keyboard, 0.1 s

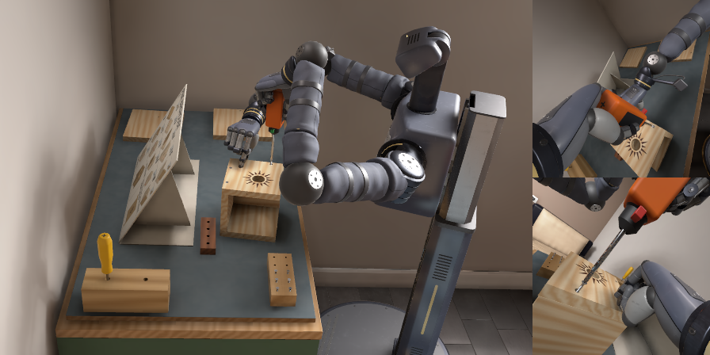R 0 913 1437, -20 76 -62, -22 -65 -73, 0, tips 21 44 80, 17 46 124, 6 44 74, -10 40 66, -22 38 60. L 75 756 1446, -1 100 3, 77 2 -64, 33, tips 30 -21 124, 22 -72 126, 5 -66 124, -10 -43 56, -22 -42 51. Base. Camera 1093, 4 55 83, 100 -8 0

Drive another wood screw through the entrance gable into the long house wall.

L> x15
